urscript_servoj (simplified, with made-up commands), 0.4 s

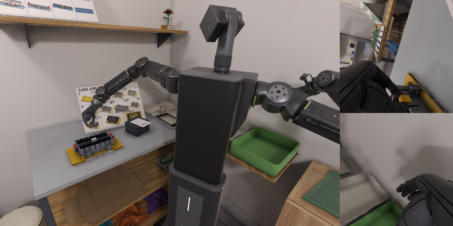R joints -40 68 66 140 106 -72 35, 325 -267 308, -11 51 -85, 98 18 -2, 81, tips 13 -10 103, 18 89 104, 3 90 105, -11 90 102, -24 88 86. L joints 106 61 110 86 16 31 -135, -113 657 108, -29 -40 -87, 85 -52 -5, 2, tips 13 -28 104, 13 -49 106, 5 -38 54, -8 -35 49, -18 -34 44. Torso joints 731. Base. Camera -657 -159 578, 81 44 -40, 49 -87 4
right: servoj([-0.6950, 1.1851, 1.1466, 2.4469, 1.8534, -1.2642, 0.6181])
right: rq_move(0)
right: set_thumb([0.013, -0.010, 0.103])
right: set_index([0.018, 0.089, 0.104])
right: set_middle([0.003, 0.090, 0.105])
right: set_ring([-0.011, 0.090, 0.102])
right: set_little([-0.024, 0.088, 0.086])
left: servoj([1.8436, 1.0627, 1.9184, 1.5027, 0.2843, 0.5493, -2.3573])
left: rq_move(248)
left: set_thumb([0.013, -0.028, 0.104])
left: set_index([0.013, -0.049, 0.106])
left: set_middle([0.005, -0.038, 0.054])
left: set_ring([-0.008, -0.035, 0.049])
left: set_little([-0.018, -0.034, 0.044])
set_torso([0.731])
set_base([0.000, 0.000, 0.0000])

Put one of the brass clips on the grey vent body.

right: servoj([-0.6954, 1.1862, 1.1461, 2.4463, 1.8523, -1.2640, 0.6184])
left: servoj([1.7800, 1.3734, 2.0337, 1.1651, 0.1941, 0.7512, -2.2708])
left: rq_move(254)
left: set_thumb([0.014, -0.036, 0.102])
left: set_index([0.014, -0.041, 0.103])
set_base([0.000, 0.000, 0.0003])
